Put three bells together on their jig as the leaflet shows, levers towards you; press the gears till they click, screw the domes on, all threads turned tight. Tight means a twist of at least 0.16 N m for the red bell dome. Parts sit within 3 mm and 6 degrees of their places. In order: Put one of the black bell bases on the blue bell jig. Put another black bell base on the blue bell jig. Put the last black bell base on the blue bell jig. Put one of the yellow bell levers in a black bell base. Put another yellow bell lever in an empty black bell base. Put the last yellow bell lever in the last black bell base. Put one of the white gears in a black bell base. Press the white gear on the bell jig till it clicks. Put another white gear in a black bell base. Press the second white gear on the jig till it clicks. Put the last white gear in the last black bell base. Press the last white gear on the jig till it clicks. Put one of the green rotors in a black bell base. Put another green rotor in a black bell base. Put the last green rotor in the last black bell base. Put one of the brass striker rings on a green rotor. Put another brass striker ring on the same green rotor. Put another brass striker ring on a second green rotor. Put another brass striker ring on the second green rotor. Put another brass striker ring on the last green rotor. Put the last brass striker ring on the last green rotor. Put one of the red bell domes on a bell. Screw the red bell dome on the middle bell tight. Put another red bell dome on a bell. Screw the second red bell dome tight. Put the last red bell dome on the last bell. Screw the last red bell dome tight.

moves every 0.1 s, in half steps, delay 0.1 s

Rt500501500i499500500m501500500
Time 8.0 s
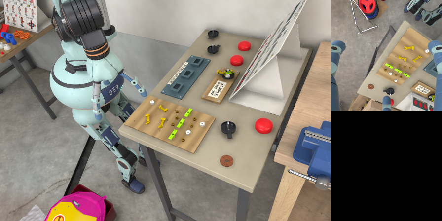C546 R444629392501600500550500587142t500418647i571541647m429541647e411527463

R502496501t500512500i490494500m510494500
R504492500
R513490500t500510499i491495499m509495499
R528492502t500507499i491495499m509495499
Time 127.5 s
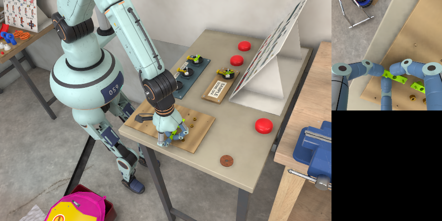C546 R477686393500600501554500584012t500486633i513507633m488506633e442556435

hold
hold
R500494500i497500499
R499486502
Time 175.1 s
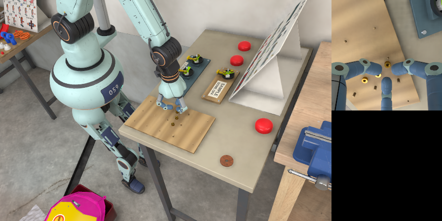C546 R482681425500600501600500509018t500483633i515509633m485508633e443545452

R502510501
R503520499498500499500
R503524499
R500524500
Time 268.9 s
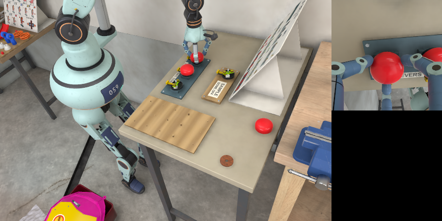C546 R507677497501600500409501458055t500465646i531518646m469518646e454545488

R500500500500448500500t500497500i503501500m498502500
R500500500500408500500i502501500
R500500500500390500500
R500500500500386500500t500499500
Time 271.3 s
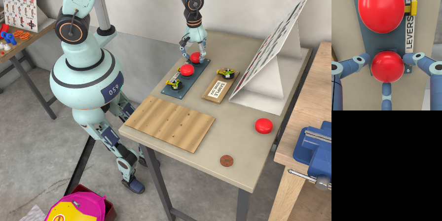C546 R507677497501600500443500582063t500461647i534519646m466520647e454545487

R500500500500386500500
R500500500500392500500
R500500500500412500500
R500500500500436500500
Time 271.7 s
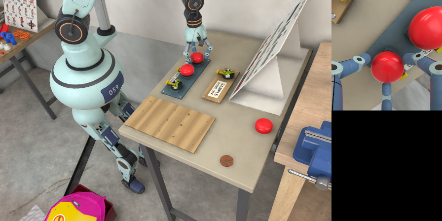C546 R507677497500600500401500517063t500461647i534519646m466520647e454545487

R500500500500468500500
R500500500500490500500
hold
hold
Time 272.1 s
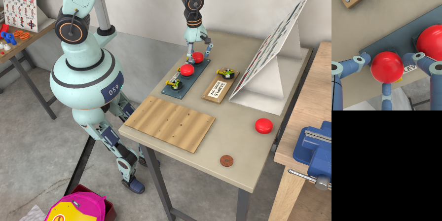C546 R507677497500600500400500502063t500461647i534519646m466520647e454545487

R500500500500502500500t500506500i496498501m505497500
hold
R500500500500506500500t500506500m505497500
R500500500500516500500t500506500i495497500m500500499
R498500499500552500500t500503499i496498499m505497499
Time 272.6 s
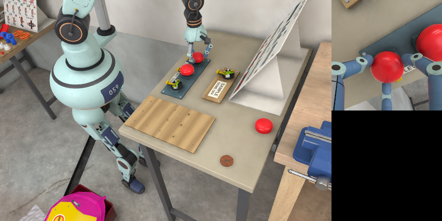C546 R507677497500600500400500506055t500466647i531518647m469518647e454545487

R498500499500592500500t500507498i490495497m511494497
R500500500500610500500t500511496i486492495m516490495
R500500500500614500500t500512496i485492495
R500500500500616500500
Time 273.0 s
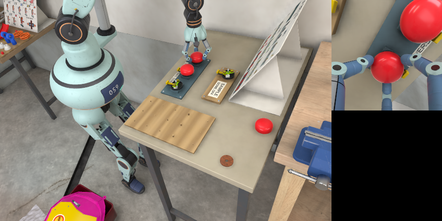C546 R507677497501600500426500568052t500467647i530517647m470518647e454545487

R500500500500614500500
R500500500500612500500
R500500500500614500500
R502500501500614500500
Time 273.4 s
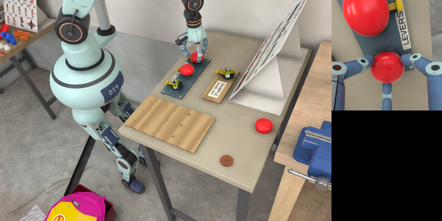C546 R507677497501600500503500600052t500467647i530517647m470518647e454545487

R502500501500614500500
R502500501500614500500
R502500501500614500500
R503500499500612500500
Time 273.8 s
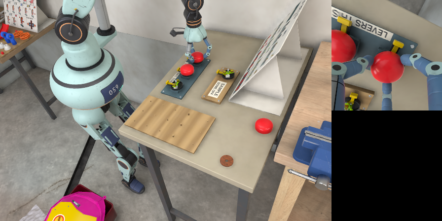C546 R507677497500600500585500553052t500467647i530516647m470518647e454545488

R503500499500614500500i484494495m514490495
R503500499500614500500
R501500498498612499500
R501500498498612499500
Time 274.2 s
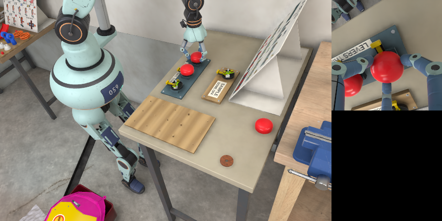C546 R507677497500600500596500471052t500467647i530517647m470517647e454545488

R500500500501614498500
R501500498501614498500
R501500498498614499500
R503500499498614499500
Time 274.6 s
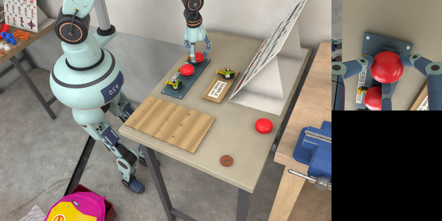C546 R507677497500600500550500413052t500467647i530517647m470517647e454545488

R500500500500614500500
R501500498500614500500
R501500498500614500500
R500500500498612499500
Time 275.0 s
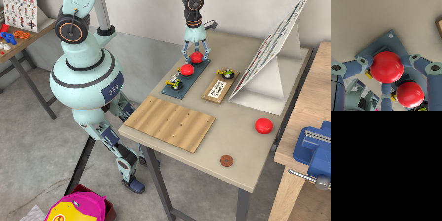C546 R507677497500600501456501410052t500467647i529517647m469517647e454545487

R500500500498608499500
R500500500500590500500i487493495
R501500498500562500500
R500500500500534500500
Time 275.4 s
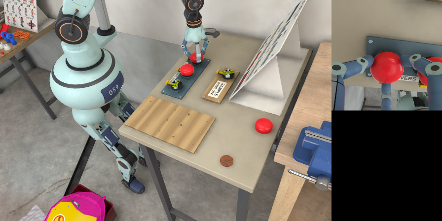C546 R507677497500600501412500453052t500467647i529517646m469517647e454545487

hold
hold
R501500498498498499500t500509498i490495497m511493497
Rt500503499i497498499m504498499
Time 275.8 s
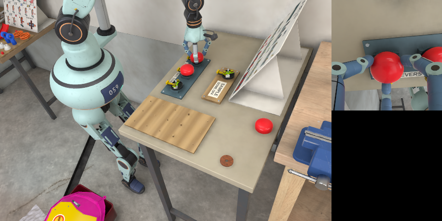C546 R507677497500600500408500461052t500467647i529517646m469517647e454545488

R501498498500494500500t500499500i501500500m499501500
R501498498500484500500t500497500i503501500m498502500
R500500500500448500500t500495500i504502500m496502500
R500500500500408500500t500494500i504503500m497502500
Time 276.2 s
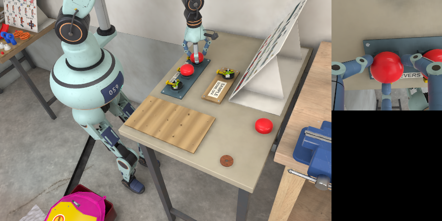C546 R507677497501600500413501451057t500464647i531518647m467518647e454545487

R500500500500390500500t500497500i503502500m499501500
R500500500500386500500
R500500500500386500500
R500500500500386500500
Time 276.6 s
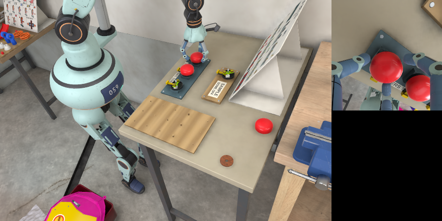C546 R507677497501600500488500401064t500460647i535520647m465520647e454545487

R500500500500388500500
R500500500500386500500
R500500500499386502500
R500500500499388502500
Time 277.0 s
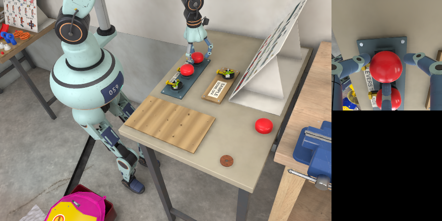C546 R507677497501600500567499426064t500460647i535520647m465520647e454545488

R500500500502386501500
R500500500502388501500
R500500500500388500500
R500500500500386500500
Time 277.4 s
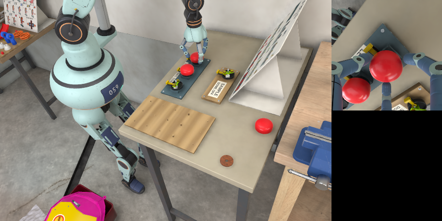C546 R507677497501600500600499503064t500460647i535520647m465520647e454545487

R500500500500386500500
R500500500500386500500
R500500500500388500500
R500500500500388500500
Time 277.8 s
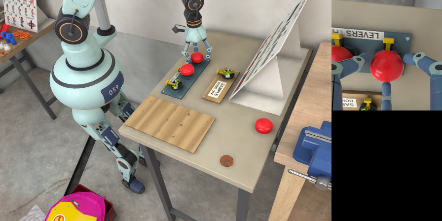C546 R507677497501600500571499571064t500460647i535520647m465520647e454545487

R500500500500386500500
R500500500500386500500
R500500500500386500500
R500498500500386500500
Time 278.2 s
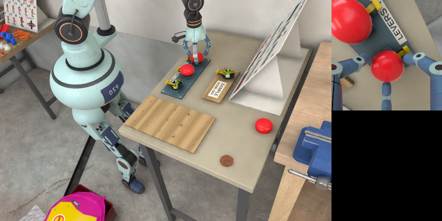C546 R507677497501600501492499600064t500460647i535520647m465520647e454545487

R500498500500388500500
R500500500500388500500
R500500500500386500500
R500500500500390500500
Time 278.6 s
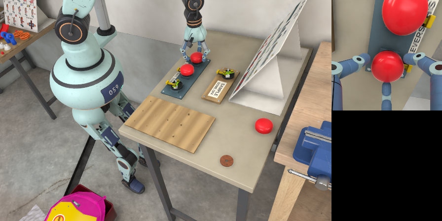C546 R507677497500600501419500559064t500460647i535520647m465520647e454545487

R500500500500410500500
R500500500500438500500
R500500500500468500500
hold
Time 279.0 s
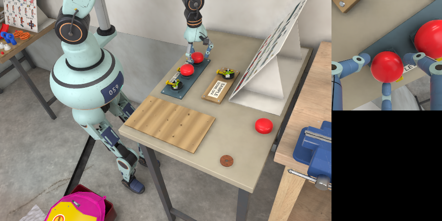C546 R507677497500600500400500502064t500460647i535520647m465520647e454545487

hold
Rt500505500i496497500m505498500
R499500502500502500500
R499500502500506500500t500505500i496497500m505497500
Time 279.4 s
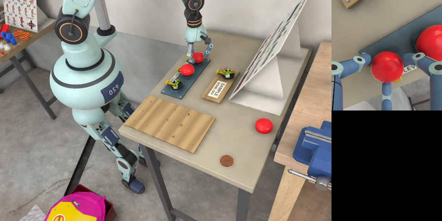C546 R507677497500600500400500503056t500465647i532518647m468518647e454545487

R502500501500516500500t500505500i496498500m505497500
R500500500500552500500t500501500i499500500m501499500
R500500500498592499500t500504499i494497499m507496498
R500500500498610499500t500508497i488494496m512492495
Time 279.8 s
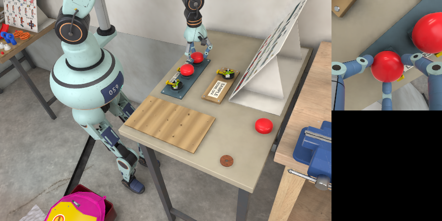C546 R507677497500600500413500550054t500466647i531517647m470518647e454545488

R500500500500614500500t500511496i485492495m516490494
R500500500500614500500m514491495
R500500500500614500500i485493495
R500500500500614500500
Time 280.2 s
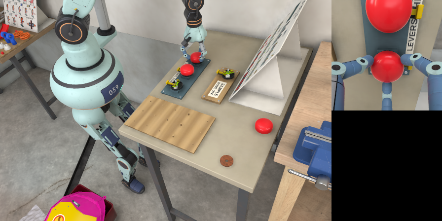C546 R507677497500600500471500596052t500467646i531517646m471518647e454545488

R502500501500614500500
R502500501500614500500
R500500500498614499500
R500500500498614499500
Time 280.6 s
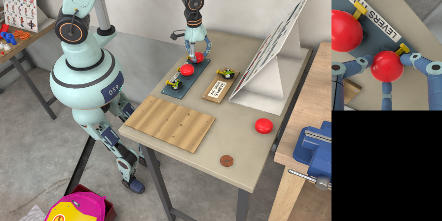C546 R507677497500600500554500584052t500467646i531516646m471517647e454545488

R502500501501614498500
R503500499501612498500
R503500499500612500500
R502500501500614500500
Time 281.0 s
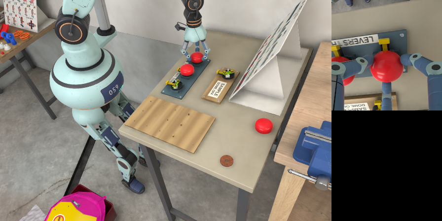C546 R507677497500600500599500514052t500466646i530516646m471517647e454545488

R502500501500614500500
R501500498500612500500
R501500498499612497500t500511497i485495496
R500500500499612497500
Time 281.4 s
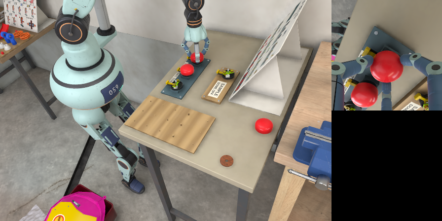C546 R507677497501600500567500426052t500466646i530516646m470516647e454545488

R502500501500614500500
R503500499500614500500
R501500498500614500500
R500500500500612500500
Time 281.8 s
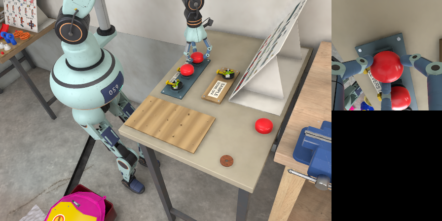C546 R507677497500600500498500400052t500466646i529517646m470516646e454545487

R500500500498614499500
R500500500498614499500
R500500500500610500500
R501500498500590500500
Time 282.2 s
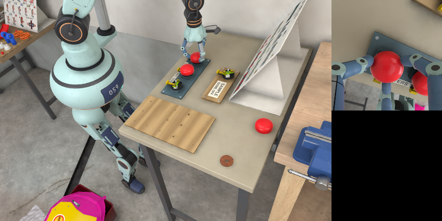C546 R507677497500600500418500442052t500467646i529517646m470517647e454545488

R500500500498564499500i486493495m515493495
R500500500498534499500
hold
hold
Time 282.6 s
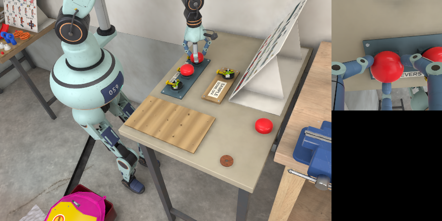C546 R507677497500600500408500461052t500467646i530517646m470517646e454545488

Rt500508498i489494497m512494497
R501500498500498500500t500503499i496498499m504498499
R501500498500494500500t500499500i501501500m499501500
R501500498500484500500t500497500i503502500m497501500
R501500498500448500500t500495500i504502500m497502500
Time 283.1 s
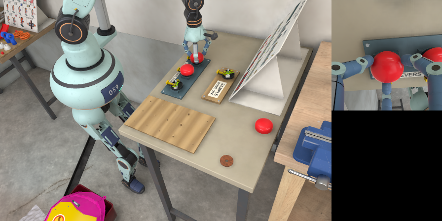C546 R507677497500600500410500456056t500465646i531518647m468518647e454545488

R500500500500410500500
R500500500500392500500
R500500500502388501500t500499500
R500500500502392501500t500499500
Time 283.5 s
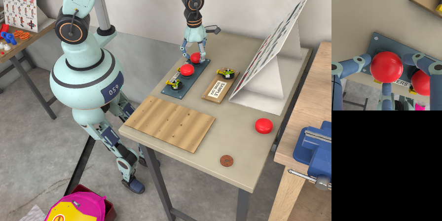C546 R507677497500600500465500406062t500461646i534520647m466520647e454545487

R500502500500390500500
R500500500500388500500
R500500500500390500500
R500500500500390500500
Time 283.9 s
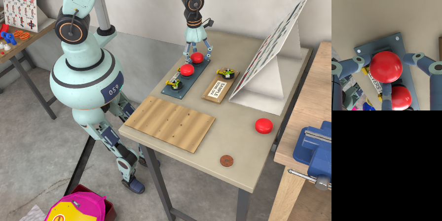C546 R507677497500600500537500407063t500461646i534520647m466520647e454545487

R500500500500392500500
R500500500500390500500
R500500500500390500500
R500500500499388502500
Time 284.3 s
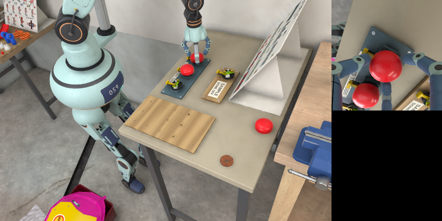C546 R507677497501600500594499465063t500461646i534520647m466520647e454545487

R500502500499394502500
R500502500500414500500
R500500500500438500500
R500498500500466500500
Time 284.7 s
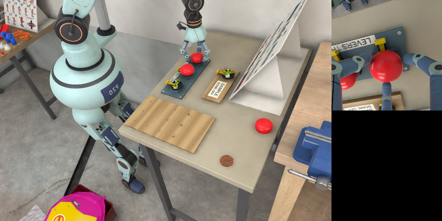C546 R507677497501600500592499540063t500461646i534520647m466520647e454545488

hold
hold
hold
Rt500504500i496498500m505497500
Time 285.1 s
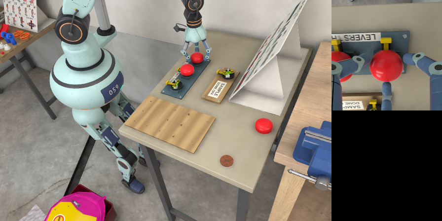C546 R507677497501600500590499544063t500461646i534520647m466520647e454545488

R499500502500502500500
R499500502500506500500t500504500i496498500
R500500500500514500500t500504500i496497500m505497500
R500502500500548500500t500502500i497498499m504498499
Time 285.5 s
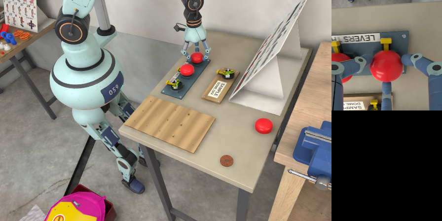C546 R507677497501600500592499539055t500464646i531518647m470517647e454545488

R500502500500584500500t500507498i489494496m510494496
R500500500500600500500t500513496i482491494m516490493
R502500501500604500500t500514495i481490493m518489492
R502500501500602500500t500514496
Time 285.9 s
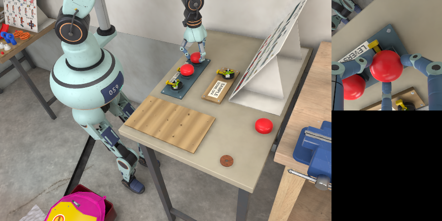C546 R507677497500600500592500461052t500465646i530516646m471516646e454545488

R500500500500602500500i482491494m517490494
R500500500501604498500
R502500501501600498500
R502500501500578500500
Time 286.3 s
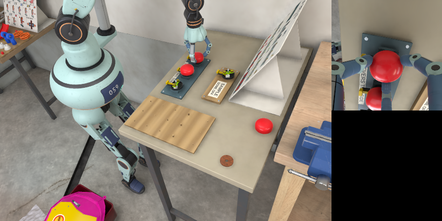C546 R507677497500600500548500412052t500465646i529517646m471516646e454545488

R502500501500556500500
R502500501500540500500
R502500501500530500500
R502500501498518499500
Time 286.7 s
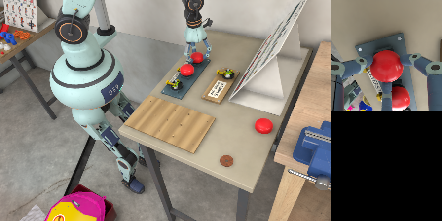C546 R507677497500600500515500401052t500465646i530516646m472517646e454545488

hold
Ri481493493m516488493
R504500500
Rt500510497i485495495m512491495
Rt500503499i495498499m504497499
Rt500499500i501500500m499501500
